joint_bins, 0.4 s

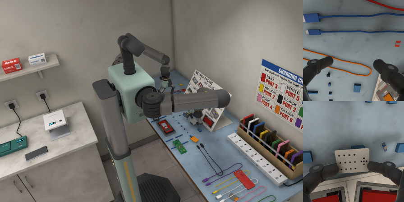R joints 89 24 -117 103 -47 -5 70, 467 -17 880, 1 28 -96, -11 95 28, 41, tips 0 -31 129, 23 94 137, 0 28 131, -23 97 134. L joints 103 60 -126 115 -65 -5 -39, 438 338 923, 0 1 -100, 100 -1 0, 64, tips 0 41 140, 23 -101 130, 0 -40 141, -23 -103 129. Torso joints 816. Base. Camera -286 -1141 2066, 29 75 -59, 90 -43 -10

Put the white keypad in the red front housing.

132 118 128 149 115 112 161 53 128 128 128 128 128 128 128 128 128 128 128 128 128 128 128 128 128 128 128 128 128 128 128 128 128 128 128 128 128 128 128 128 127 128 128 128
